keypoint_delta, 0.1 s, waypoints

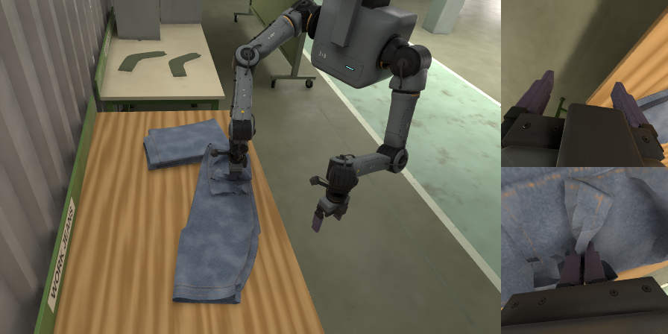R 38 966 1090, -3 97 23, -11 -24 97, 10. L 365 863 779, 4 100 3, -83 5 -55, 92. Base. Camera 1810, 7 64 77, 99 -12 0

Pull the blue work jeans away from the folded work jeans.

R500508493503506474497493528 L499500501502500498502499498 B500500500
